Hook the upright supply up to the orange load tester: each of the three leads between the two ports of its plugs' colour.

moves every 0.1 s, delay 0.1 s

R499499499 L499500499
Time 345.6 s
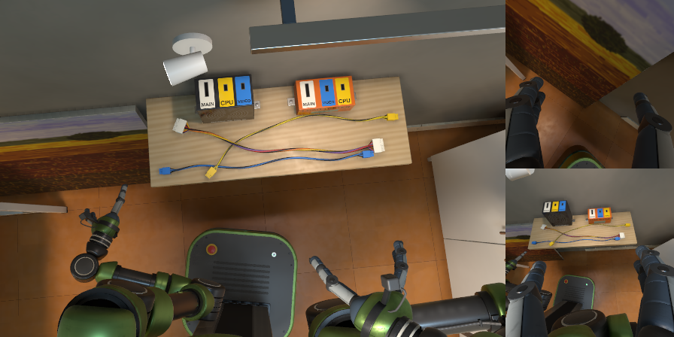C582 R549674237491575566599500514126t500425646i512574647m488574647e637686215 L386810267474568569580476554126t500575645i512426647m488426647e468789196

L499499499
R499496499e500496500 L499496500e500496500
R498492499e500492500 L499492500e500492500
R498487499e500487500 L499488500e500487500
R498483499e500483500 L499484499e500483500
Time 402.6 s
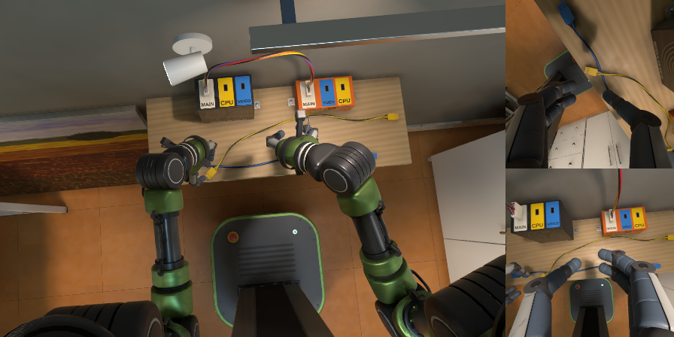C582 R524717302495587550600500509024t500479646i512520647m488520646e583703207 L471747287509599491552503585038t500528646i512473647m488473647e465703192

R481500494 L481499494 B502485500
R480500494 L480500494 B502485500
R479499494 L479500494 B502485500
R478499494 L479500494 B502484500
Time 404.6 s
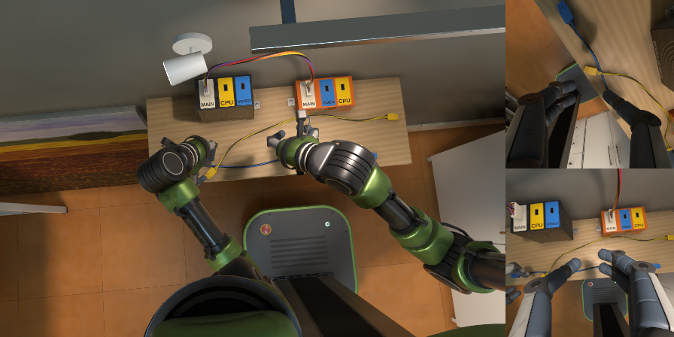C582 R524717302495587550600500509024t500479646i512520647m488520646e610705234 L472747287509599491552503585038t500528646i512473647m488473647e510704210

R479500494 L480500495 B503484500
R480500494 L480500495 B502485501
R480499494 L480500494 B502485501
R480499493 L480499493 B502485500
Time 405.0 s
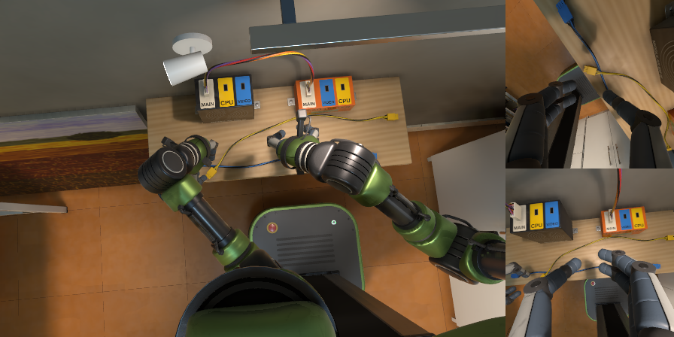C582 R524717302495587550600500509024t500479646i512520647m488520646e612705237 L472747287509599491552503585038t500528646i512473647m488473647e515704214

R481499493 L481499493 B502486499
R482499495 L482499495 B502486500
R483500495 L482499495 B502486500
R484499495 L483499495 B502487500
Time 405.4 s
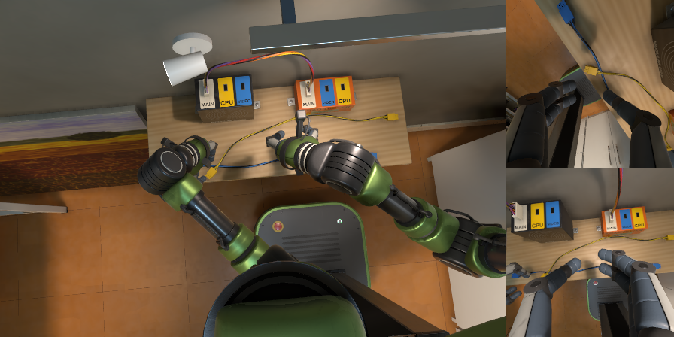C582 R524717302495587550600500509024t500479646i512520647m488520646e614705240 L472747287509599491552503586038t500528646i512473647m488473647e519705219

R485499495 L484499495 B502488500
R485499494 L485499495 B502488500
R485499495 L485499495 B501489500
R486499495 L487500495 B501490500
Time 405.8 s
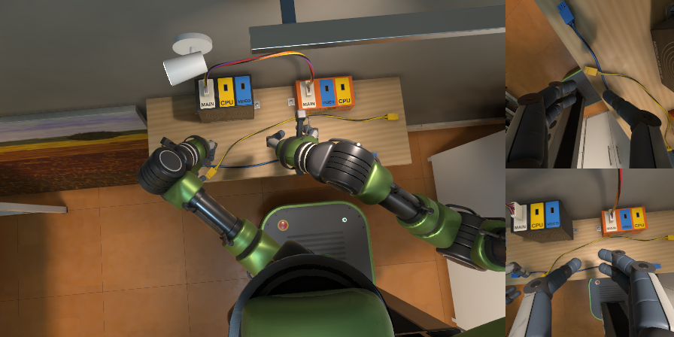C582 R524717302495587550600500509024t500479646i512520647m488520646e616705243 L471747287509599491552503585038t500528646i512473647m488473647e523705223

R487499495 L488499496 B502490500
R488499495 L488499496 B502491500
R490500497 L489499497 B501492500
R491500497 L490500497 B501492500
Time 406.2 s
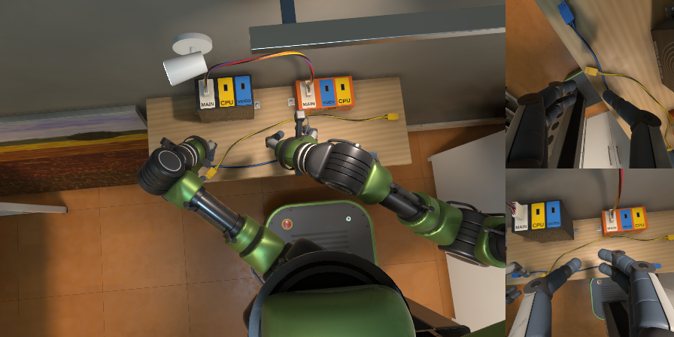C582 R524717302495587550600500509024t500479646i512520647m488520646e616704245 L471747287509599491552503585038t500528646i512473647m488473647e525705226

R491499496 L491500496 B501492500
R492499496 L492499497 B501494500
R493499497 L494499497 B501495500
R494499498 L494499497 B501495500
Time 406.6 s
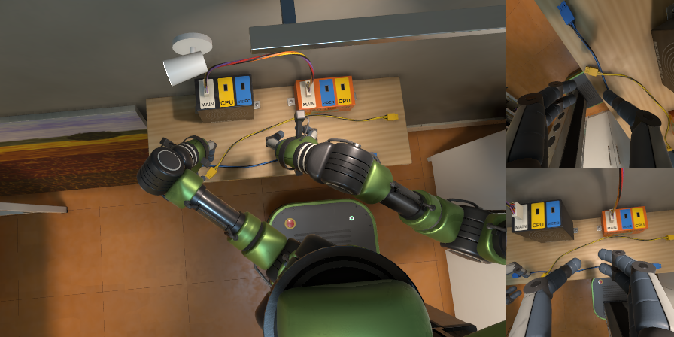C582 R524717302495587550600500509024t500479646i512520647m488520646e617704246 L471747287509599491552503585038t500528646i512473647m488473647e526705228

R495500498 L495499498 B500496500
R497500498 L496499498 B500497500
R498499498
R499499498 L499499498 B500498500
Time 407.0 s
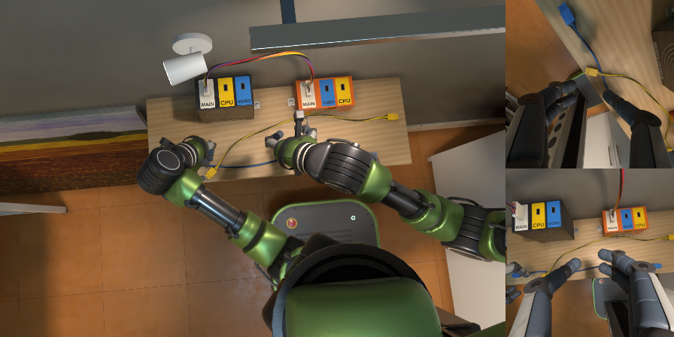C582 R523717302495587550600500509024t500479646i512520647m488520646e617703247 L471747287509599491552503585038t500528646i512473647m488473647e527705229

R499499499
L500499499
hold
hold
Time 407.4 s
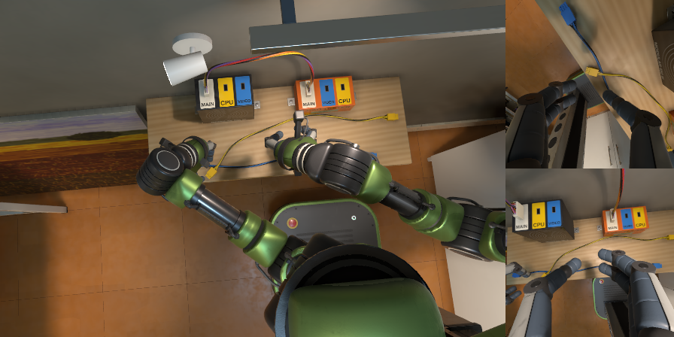C582 R523717302495587550600500509024t500479646i512520647m488520646e617703247 L471747287509599491552503585038t500528646i512473647m488473647e527705229

R494498494 L502507496497486500500
R487496488 L503514494493472499500
R480493482 L504521492491458499500
R477492479 L504525492492450499500
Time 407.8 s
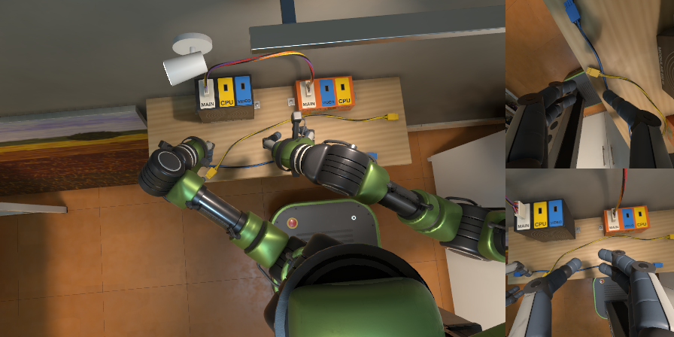C582 R521716300495587550600500509024t500479646i512520647m488520646e615703247 L471750286512599488536507593038t500528646i512473647m488473647e529705228

R477492478 L503526493494446500500
R478492479 L501526495497445500500
R480493480 L499524497500447501500
R482493481 L498521499503451502500
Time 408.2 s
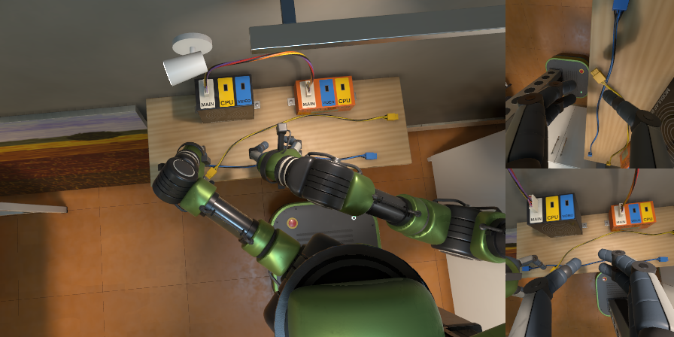C582 R514714294495587550600500509024t500479646i512520647m488520646e610702247 L472757284519598489487513598038t500528646i512473647m488473647e535705224

R485494483 L497516501505459502500
R489494486 L497512501506467503500
R493496491 L497507501504479502500
R496497494500500500500
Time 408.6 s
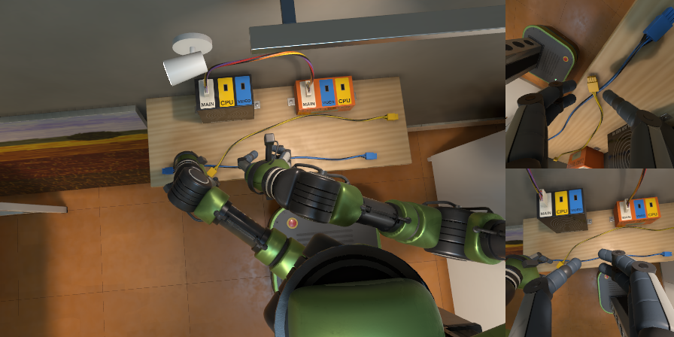C582 R508712289495587550600500509024t500479646i512520647m488520646e605700246 L470763285520598503442510581038t500528646i512473647m488473647e541704220

L500501500501495501500
hold
hold
hold
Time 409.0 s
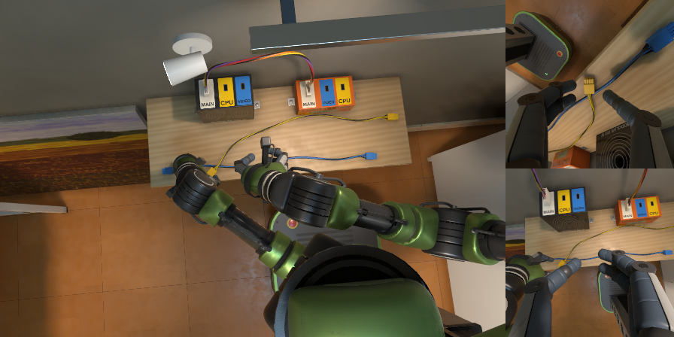C582 R507712288496587550600500509024t500479646i512520647m488520646e604700246 L470764285518598507434507574038t500528646i512473647m488473647e542703219

hold
hold
hold
R502499499 L502498499
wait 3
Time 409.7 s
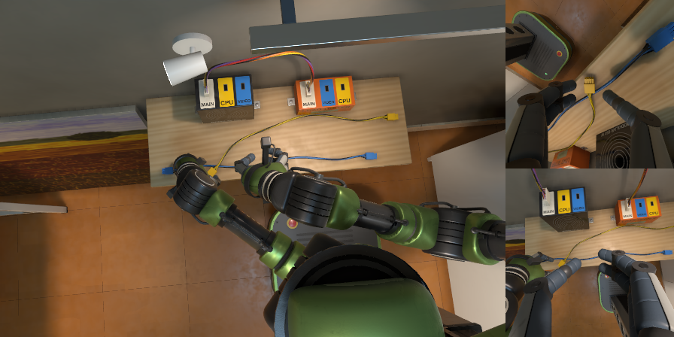C582 R507712288495587550600500509024t500479646i512520647m488520646e604700246 L470764285518598507434507574038t500528646i512473647m488473647e542703218

hold
L502504499t500496499i500503499m500502499
L502508498501500500500t500488497i500509498m500509498
L503512497t500496499i500503499m500502499
L502513497502500500500t500489496i500509498m500509498
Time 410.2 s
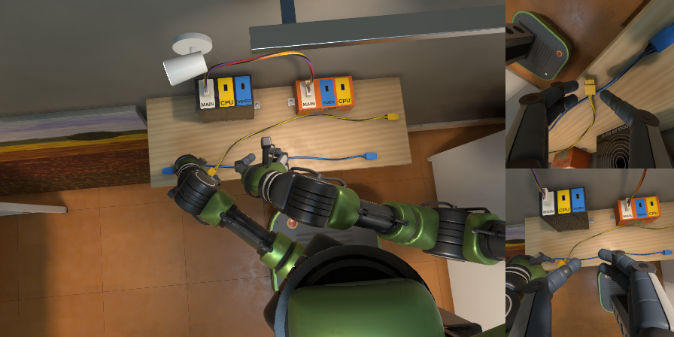C582 R507712288496587550600500509024t500479646i512520647m488520646e604700246 L470766285518598507434507574025t500520644i512478646m488478645e543703218

L502514497t500504501i500499501m500499501
L502514497
L503513500501500500500
L505510503
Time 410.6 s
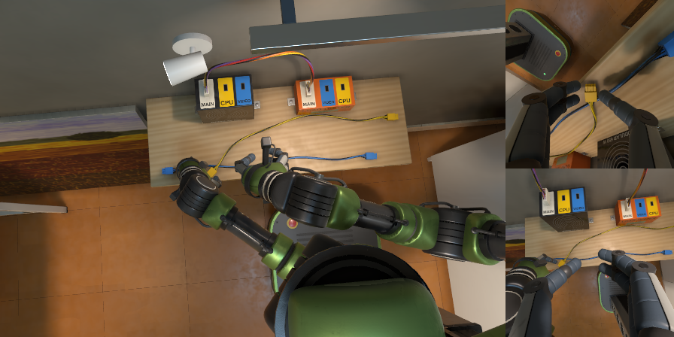C582 R507712287496587550600500509024t500479646i512520647m488520646e604700246 L471771284518598508434506575029t500523645i512478646m488477646e543703218

L506507506
L506503506t500497500i500504500m500504500
L505501505t500490500i500505500m500510500
L505500503i500505500m500505500
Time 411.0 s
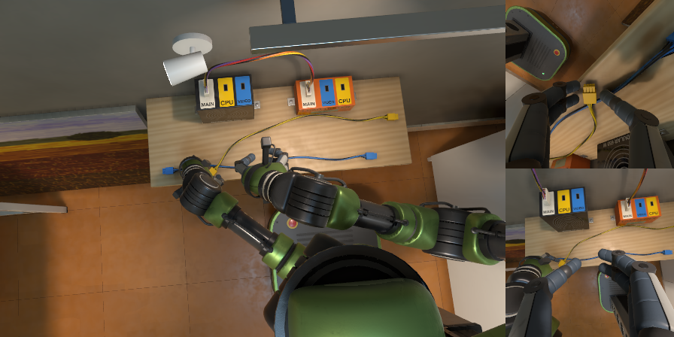C582 R507712287496587550600500509024t500479646i512520647m488520646e604700246 L472773286518598509434506574026t500522645i512479647m488479646e543703218

Lt500496500i500505500m500505500
Lt500501500i500502500m500501500
Lt500491497i500507498m500508498
L501500500t500481491i500514494m500515494
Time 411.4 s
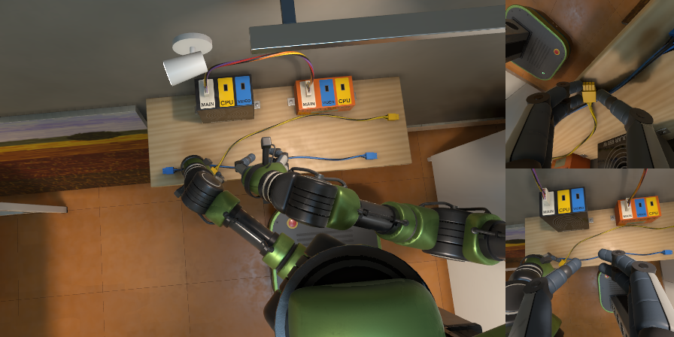C582 R507712287496587550600500509024t500479646i512520647m488520646e604700246 L473773286518598509434506575016t500517645i512483647m488484647e543703217

Lt500474486i500520491m500520491
Lt500476487
Lt500477488m500521490
R501500500 L501496500500500499500i500520492m500522490
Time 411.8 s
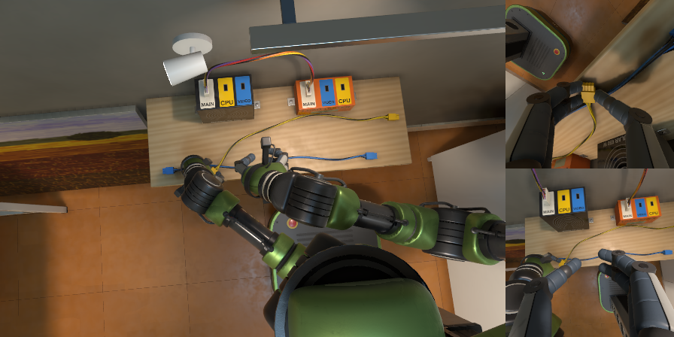C582 R507712287496587550600500509024t500479646i512520647m488520646e604700246 L473773287518598509434506574013t500514644i512483646m488484646e543703217

R500500500501499501500 L503488502501500496500
R499501501501497502500 L505479506503500493500
R498501501501496502500 L508474511505500487500
R497501501501496503500 L510473515507501483500
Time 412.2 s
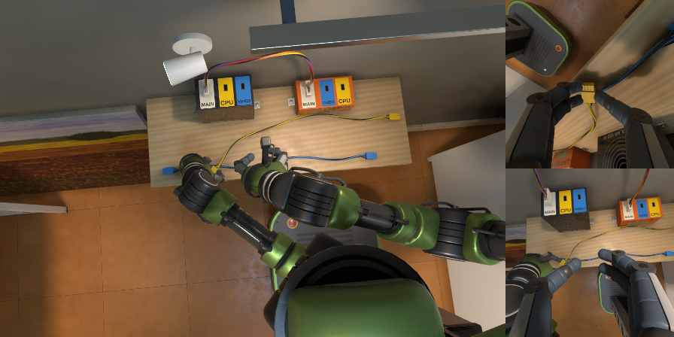C582 R507712288494586550599501511024t500479646i512520647m488520646e605700246 L474769288523597510434508575013t500514644i512483646m488484646e542703218

R496501502501495503500 L511474517509502479500
R496502502501495504500 L511474518510504478500
R496502503501495504500 L511475517511505477500
R495502503502494504500 L511476516511506478500
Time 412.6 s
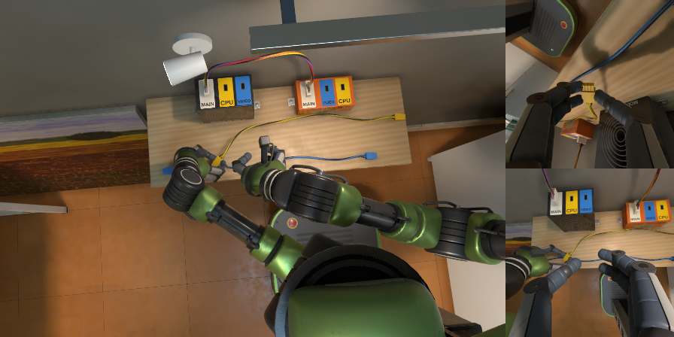C582 R505713289488586551599504516024t500479646i512520647m488520646e606700246 L477761293544588518438515577013t500514644i512483646m488484646e538704222

R495502503502494504500 L512477515512508479500
R495502502502494504500 L512479514513509479500
R495502502501494505500 L512480512514509480500
R495502502501494505500 L512481511515509481500
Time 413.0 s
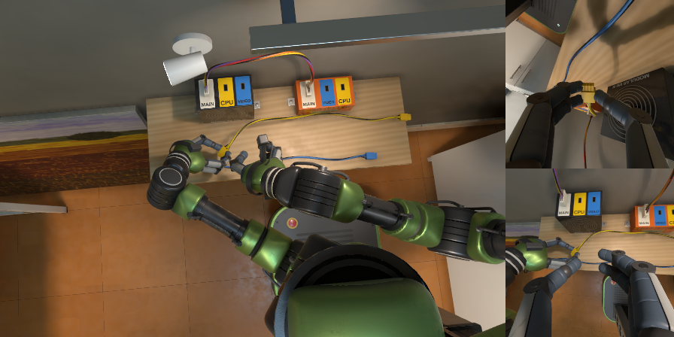C582 R503713290481584551597508522024t500479646i512520647m488520646e608701247 L482754299565572524449518584013t500514644i512483646m488484646e531705227

R495502502501494504500 L512482509516509482500
R495502502502494504500 L511482509517509483500t500478489
R496502502502495504500 L510482508517509483500
R496502502502495504500 L508482506518508483500
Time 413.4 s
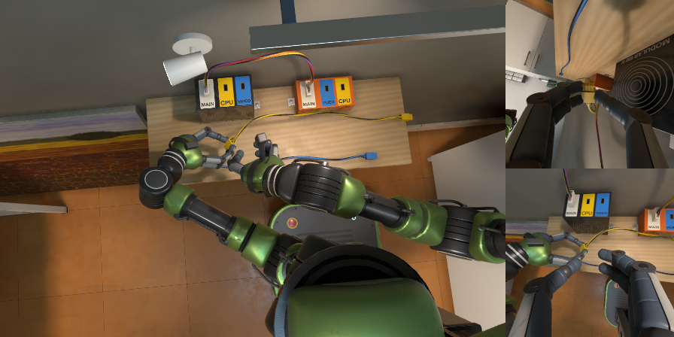C582 R501714291474582551595512529024t500479646i512520647m488520646e610701247 L485748302580553528461511591013t500514644i512483646m488484646e525705231

R496502502501495503500 L507482505519508484500
R496501502501495503500 L505482504520507485500
R497501502501496503500 L503481504520505485500
R498501501501496503500 L502482503521504486500
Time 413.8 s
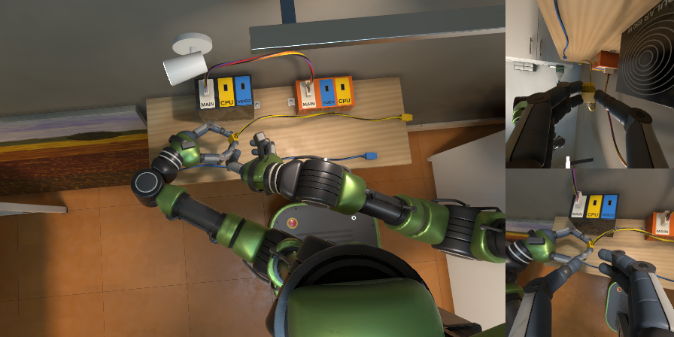C582 R499715292469581550593515534024t500479646i512520647m488520646e611702247 L488742304590532529470498595013t500514644i512484646m488484646e519705233

R498501501 L500482501521503486500
R499500500501498502500 L498482500521502487500
R499500500 L497484500519500488500
R500500499500499501500 L497487500515499491500
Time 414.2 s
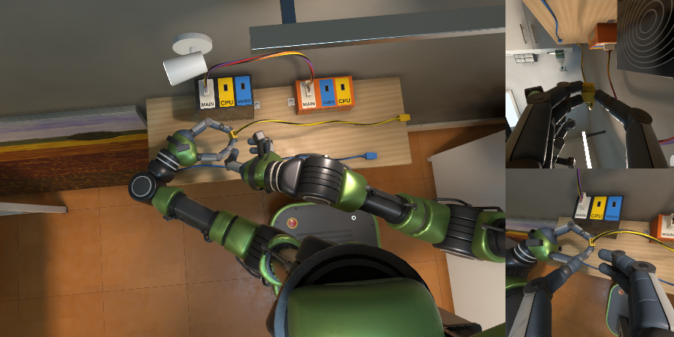C582 R498715292465579550591517537024t500479646i512520647m488520646e612702247 L487736305594511531472481594013t500514644i512484646m488484646e514705236

R500500499500499500500 L498492500510499494500
L500495499t500478490m500523489
L501497499502500498500
hold
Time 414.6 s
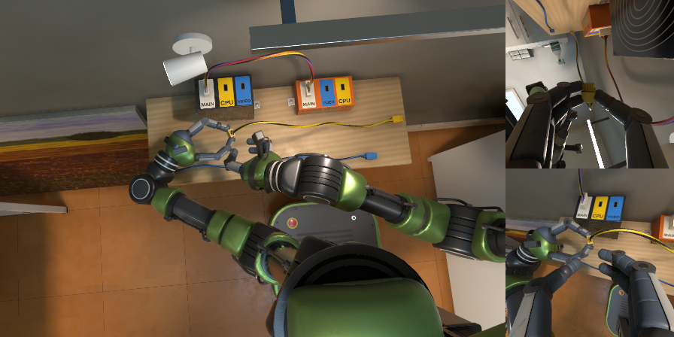C582 R497716292465579550591517538024t500479646i512520647m488520646e612702247 L486733305595501533469472591013t500514644i512484646m488485646e512704237

hold
hold
hold
hold
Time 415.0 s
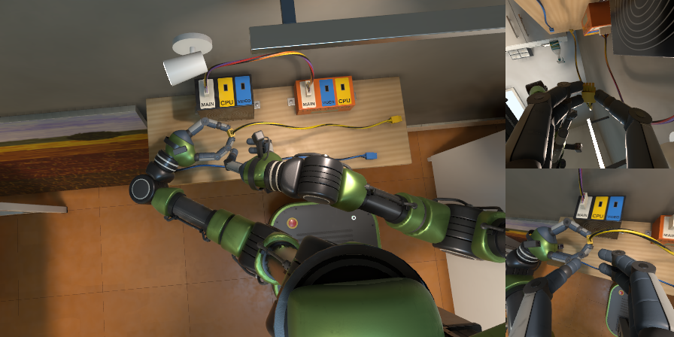C582 R497716292465579550591517538024t500479646i512520647m488520646e612702247 L486733305595501532469473591013t500514644i512484646m488485646e511704237

R499505506500499502500
R496511514501497503500
R492519523501496504500
R489524527501496505500
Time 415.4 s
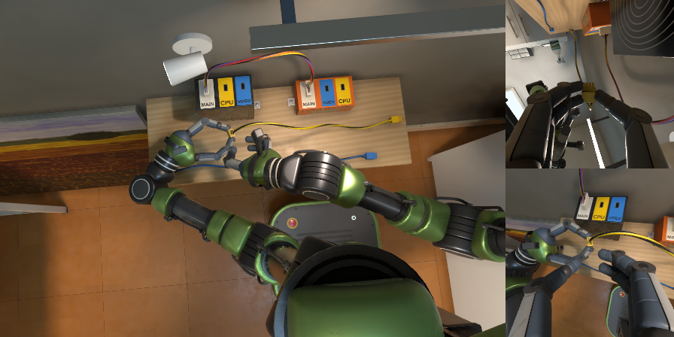C582 R496719296462578549590519540024t500479646i512520647m488520646e612702248 L486733305595501532469473591013t500514644i512484646m488485646e511704237

R487526525
R488526520
R490521514
R493516509t500505500i500496500m500496500
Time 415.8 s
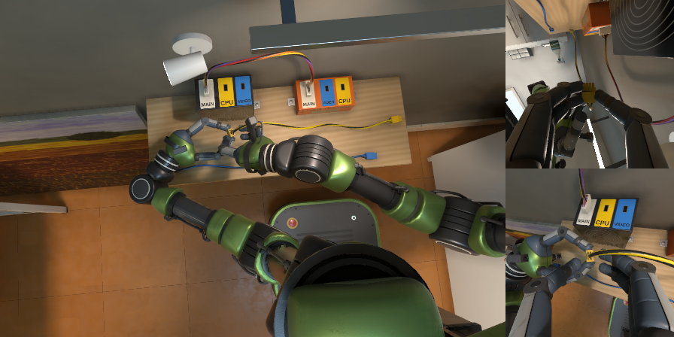C582 R492726303458577549588521542024t500479646i512520647m488520646e610701250 L486733305595501532469473591013t500514644i512484646m488485646e511704237

R496509505i500495500m500495500
R499505502t500505500i500495500m500495500
Rt500505500i500495500m500495500
Rt500505500i500495500m500495500
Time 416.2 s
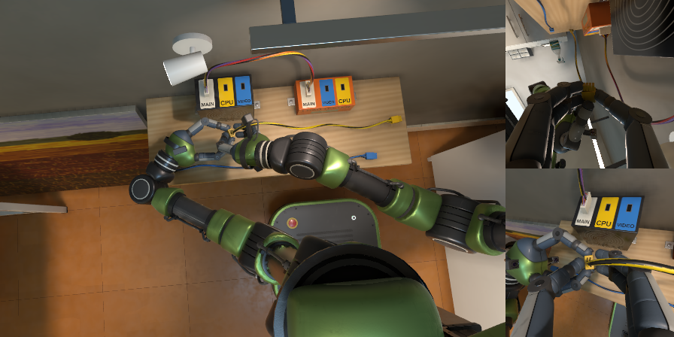C582 R490729305458577549588521542015t500484646i512516647m488516647e609701252 L486733305595501532469473591013t500514644i512484646m488485646e512704237

Rt500505500i500495500m500495500
Rt500500499i500494500m500498500
Rt500507497i500495498m500495498
Rt500519490i500486493m500486493
Rt500530483i500479489m500478489
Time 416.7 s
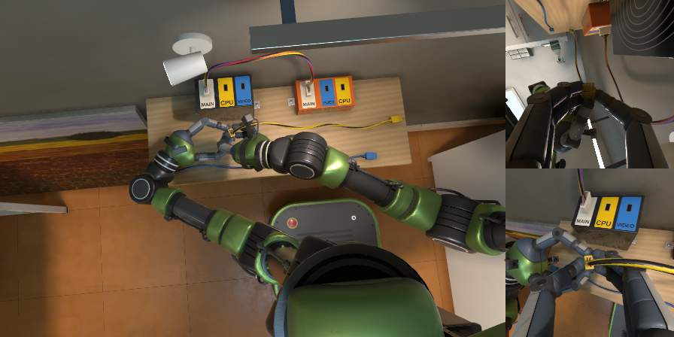C582 R490730305458577549588521542008t500486646i512512647m488512647e609701252 L486733305595501532469473591013t500514644i512484646m488485646e512704237

R501499499t500531481i500477488m500477488 Lt500486494i500512495m500514494
Rt500530482i500477488 L500500499t500498499i500502499m500503499
Rm500477488 L499500498t500501500i500499500m500499500
L498500498t500502500i500498500m500498500
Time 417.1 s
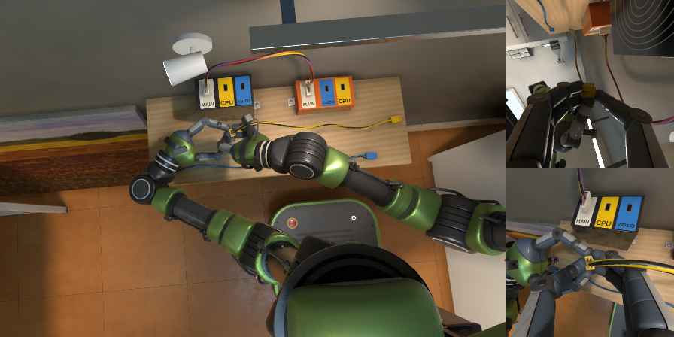C582 R490730305458577549588521542006t500488644i512511646m488512646e608701252 L487733305595501533469473591014t500515644i512483646m488484647e512704237

Rt500529483 L496500497t500503500i500497500m500497500
L492500496t500506500i500494500m500494500
L487501493t500510501i500491501m500491500
L481501491t500509501
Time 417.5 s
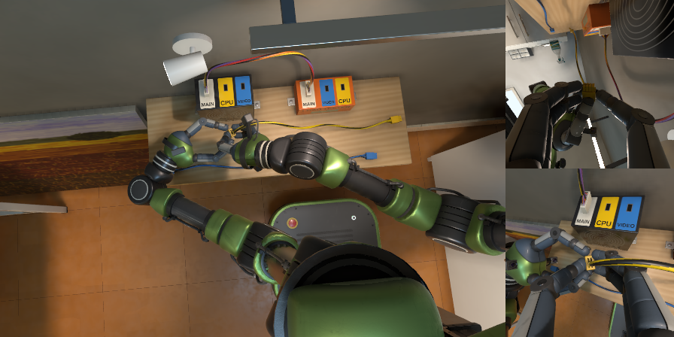C582 R490730305458577549588522542006t500489644i512511646m488512646e608701252 L485733305595501533469473591025t500520645i512478646m488479647e509704237

L480502490
L485501493t500503500
hold
Lt500501500
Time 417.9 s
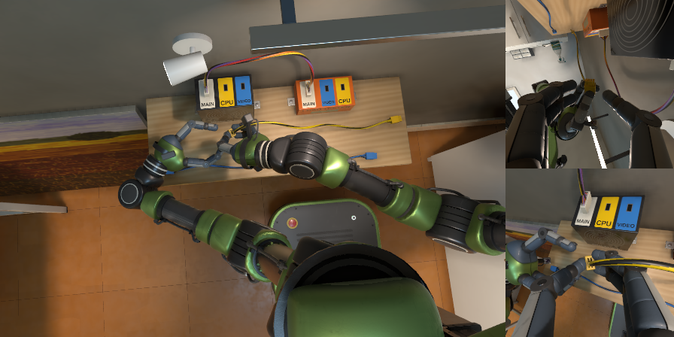C582 R490730305458577549588521542006t500489644i512511646m488512646e608701252 L479734302595501533469473591037t500528645i512473647m488473647e505703238

hold
Rt500528484i500476487m500476488 L501499499
hold
hold
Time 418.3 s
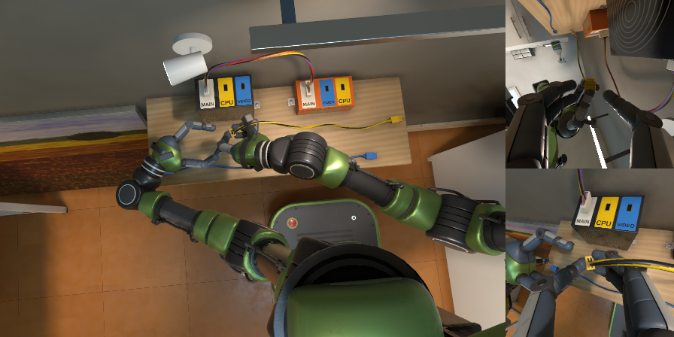C582 R490730305458577549588522542006t500489644i512511646m488512646e609701252 L478734302595501532469473591038t500528645i512473647m488473647e504703239

R498499507499504497500 L495497500499497504500
R496499514498508493500 L490496502497493508500
R494499523497513489500 L486494504494489511500
R493499529496516487500 L484493506493487513500
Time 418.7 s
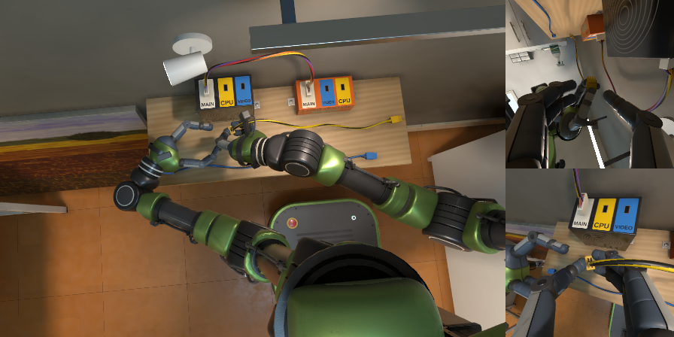C582 R489730307464579549591518538006t500489644i512511646m488512646e606700253 L476734303593506536467473590038t500528645i512473647m488473647e505703238

R492499533496517485500 L485492508493486514500
R492499536496518485500 L485491510493485515500
R492500539496518484500 L488491511493485514500
R492500541496518485500 L489490513493485514500
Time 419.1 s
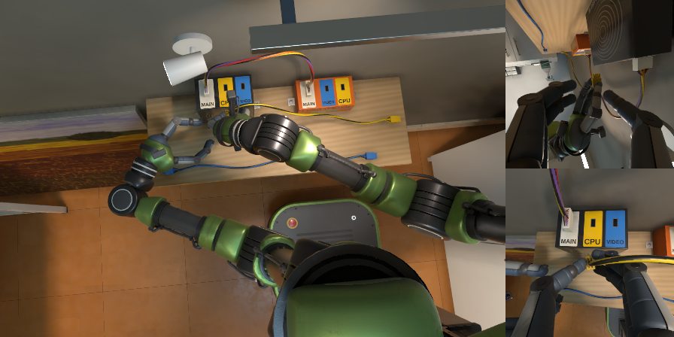C582 R487731318486585550598504519006t500489644i512511646m488512646e593693258 L471732306584523549457474587038t500528645i512473647m488473647e510704236

R493501542496513489500 L491488513494485514500
R495503540498509493500 L491487514494484515500
R498505534 L493485513496485514500
R499506526 L495485513497486513500
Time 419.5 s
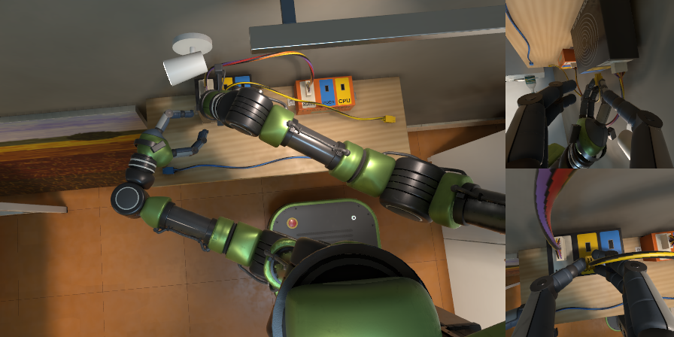C582 R485732333505588548600492504006t500489644i512511646m488512646e578680269 L466729311568541561446472579038t500528645i512473647m488473647e519705233

R500504516500500500500 L497485511498488511500
L498487509498490509500
L499491505499493506500
hold
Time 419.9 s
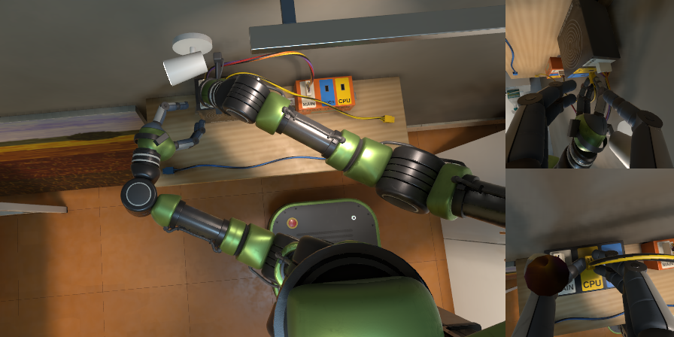C582 R485733337505588547600492504006t500489644i512511646m488512646e576677271 L465725315556549567440468574038t500528645i512473647m488473647e524705231

hold
hold
L502499500
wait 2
Rt500527485i500475486m500476487
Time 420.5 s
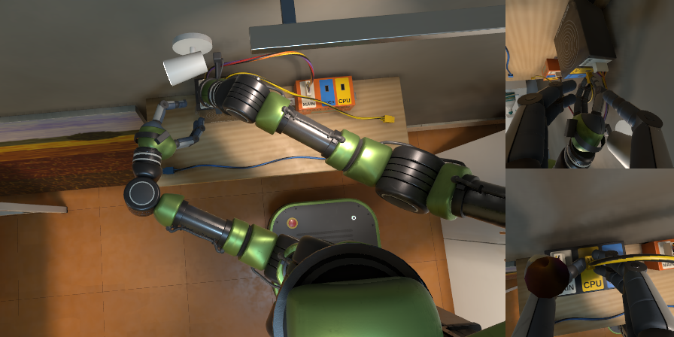C582 R484733337505588547600492504006t500489644i512511646m488512646e576677271 L465724315554550567440467573038t500528645i512473647m488473647e525705230

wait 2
R502501499
R502502499
R503504499
R502504499
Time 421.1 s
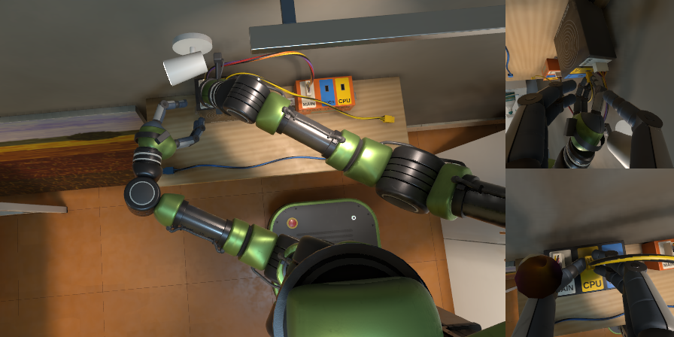C582 R485734337505588547600492504006t500489644i512511646m488512646e576677271 L465724315554550568440467573038t500528645i512473647m488473647e525705230

R502505499
R501505499
R502507499
R502509499 L501499499
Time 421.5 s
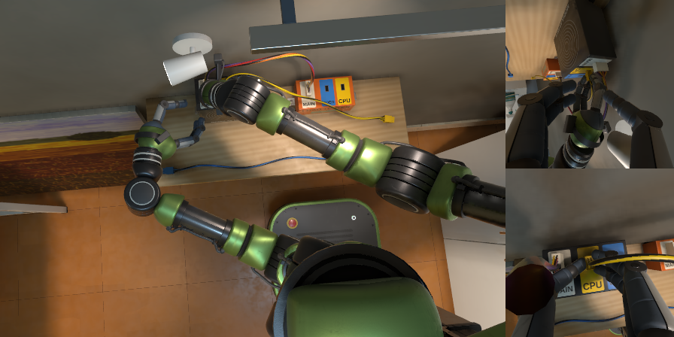C582 R485735337505588548600492504006t500489644i512511646m488512646e576677271 L465724315554550568440467573038t500528645i512473647m488473647e525705230

R502510498499501499500
R502512498
R502514498499500498500
R502515497
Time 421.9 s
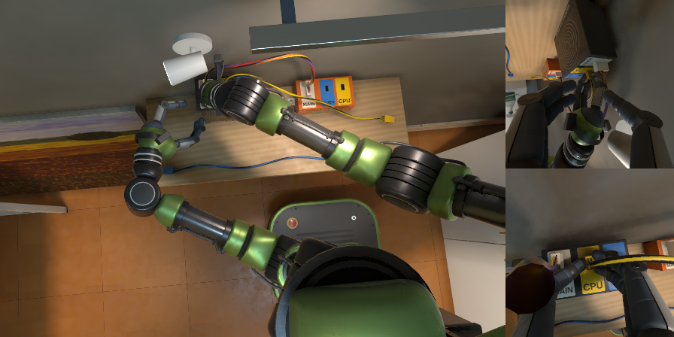C582 R484736337505588548600492504006t500489644i512511646m488512646e575676272 L465724315554550568440467573038t500528645i512473647m488473647e525705230

R503517496t500528483i500477488m500476488
R503519496499500498500
hold
R503514496
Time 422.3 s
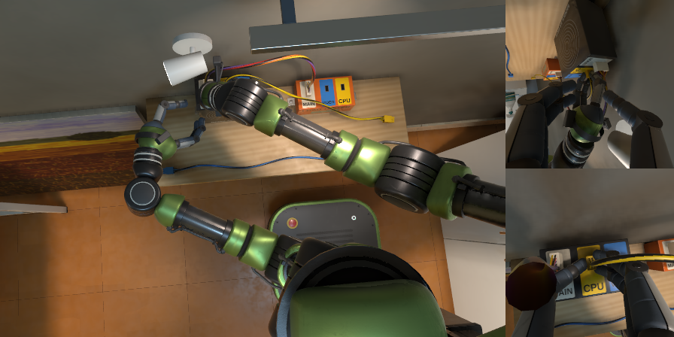C582 R484737337506587548600491504005t500490643i512513646m488513645e574675272 L465724315554550568440467573038t500528645i512473647m488473647e525705231

R503510497
R503505498
R503501499
R503497499
